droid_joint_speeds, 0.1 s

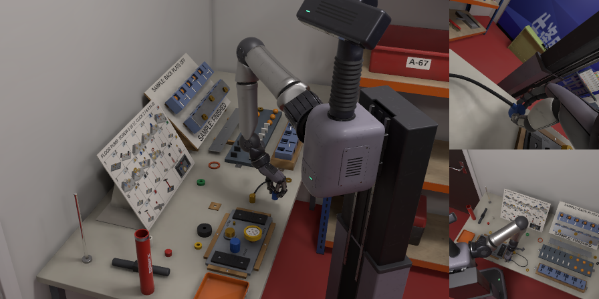R joints 149 61 -49 129 -44 -28 -156, 84 -301 60, 0 0 -100, -68 74 0, 15, tips 13 26 104, 20 54 105, 5 54 105, -8 34 49. Torso joints 824. Base. Camera 654 1021 1126, -24 -81 -53, -96 28 0

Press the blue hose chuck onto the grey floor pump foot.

[0.00, 0.00, 0.00, 0.00, 0.00, 0.00, 0.00, 0.99, 0.000, 0.000, 0.000, 0.000, 0.000, 0.000, 0.000, 0.000, 0.000, 0.000, 0.010, -0.016, 0.000, 0.000, 0.000, 0.00]
